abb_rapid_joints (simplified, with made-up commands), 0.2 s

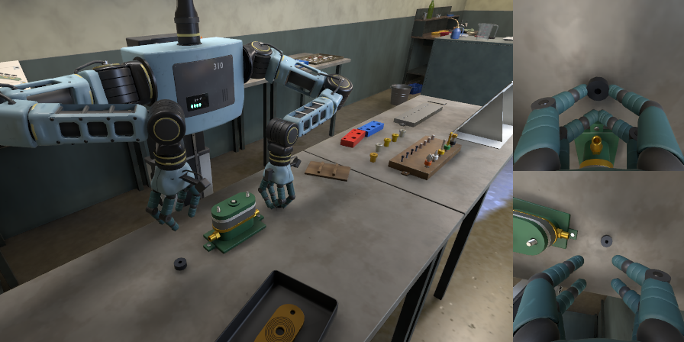R joints 104 77 -108 138 -87 88 -45, 317 -253 139, -9 -2 -100, 26 -97 -1, 36, tips 19 -26 131, 19 25 131, -19 26 131, -19 -25 131. L joints 67 37 -94 122 -115 79 86, 329 54 21, 0 -11 -99, 100 -2 0, 21, tips 19 18 130, 19 -20 131, -19 -6 126, -19 5 125. Torso joints 734. Base. Camera 834 -503 554, -63 60 -49, 70 72 -2
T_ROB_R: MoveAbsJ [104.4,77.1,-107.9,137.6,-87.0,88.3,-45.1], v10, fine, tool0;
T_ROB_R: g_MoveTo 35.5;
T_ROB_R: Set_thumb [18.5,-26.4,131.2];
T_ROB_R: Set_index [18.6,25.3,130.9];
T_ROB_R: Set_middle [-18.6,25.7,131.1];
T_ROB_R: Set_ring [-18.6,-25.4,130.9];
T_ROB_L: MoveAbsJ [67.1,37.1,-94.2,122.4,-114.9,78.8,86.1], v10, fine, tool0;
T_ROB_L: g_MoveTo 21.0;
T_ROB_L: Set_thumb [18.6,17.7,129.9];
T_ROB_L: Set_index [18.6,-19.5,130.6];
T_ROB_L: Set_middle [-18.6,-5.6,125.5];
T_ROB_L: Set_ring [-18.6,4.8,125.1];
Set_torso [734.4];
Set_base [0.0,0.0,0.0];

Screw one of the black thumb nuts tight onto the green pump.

T_ROB_R: MoveAbsJ [99.9,79.6,-111.0,136.3,-94.3,86.4,-65.3], v200, fine, tool0;
T_ROB_R: g_MoveTo 37.3;
T_ROB_R: Set_thumb [18.5,-27.1,131.3];
T_ROB_R: Set_index [18.6,26.9,131.3];
T_ROB_R: Set_middle [-18.6,27.2,131.4];
T_ROB_R: Set_ring [-18.6,-26.9,131.3];
T_ROB_L: MoveAbsJ [67.1,37.1,-94.1,122.4,-114.9,78.8,86.1], v10, fine, tool0;
T_ROB_L: g_MoveTo 6.0;
T_ROB_L: Set_thumb [18.6,-4.6,119.4];
T_ROB_L: Set_index [18.6,14.5,112.5];
T_ROB_L: Set_middle [-18.6,11.8,115.2];
T_ROB_L: Set_ring [-18.6,-13.3,114.7];
Set_base [-0.2,0.2,0.0];
